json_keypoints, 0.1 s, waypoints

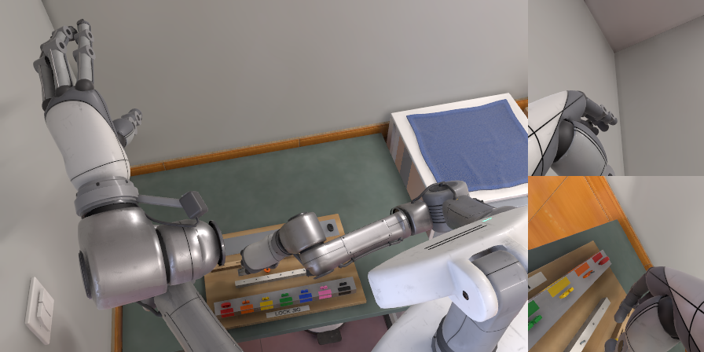R 574 -66 68, 32 -17 -93, 42 91 -2, 12, tips 16 31 122, 18 71 124, 7 47 80, -11 43 71. L 504 147 852, 76 -62 -17, -35 -19 -92, 104, tips 9 10 133, 25 -112 135, 6 -113 135, -11 -113 131. Base. Camera -7 313 1235, 52 -39 -76, -66 -75 -8
{"right": {"points": [535.4, -45.4, 179.2, 567.5, -80.8, 68.0, 581.0, -51.9, 67.3], "thumb": [16.4, 30.9, 122.4], "index": [17.8, 70.6, 123.6], "middle": [7.1, 47.4, 80.2], "ring": [-10.6, 43.4, 71.0]}, "left": {"points": [412.3, 221.1, 872.4, 482.2, 135.0, 795.5, 525.9, 158.0, 908.9], "thumb": [8.8, 9.9, 133.1], "index": [24.9, -112.4, 134.9], "middle": [6.5, -112.6, 135.3], "ring": [-11.3, -113.2, 131.3]}, "base": [0.0, 0.0, 0.000]}

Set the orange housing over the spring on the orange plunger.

{"right": {"points": [581.1, -88.2, 177.2, 583.7, -108.1, 57.8, 596.6, -79.3, 57.4], "thumb": [16.7, 30.6, 122.5], "middle": [7.0, 47.4, 80.3], "ring": [-10.7, 44.1, 70.6]}, "left": {"points": [412.1, 221.3, 872.7, 482.1, 135.2, 795.8, 525.7, 158.2, 909.2]}, "base": [0.0, 0.4, 0.000]}
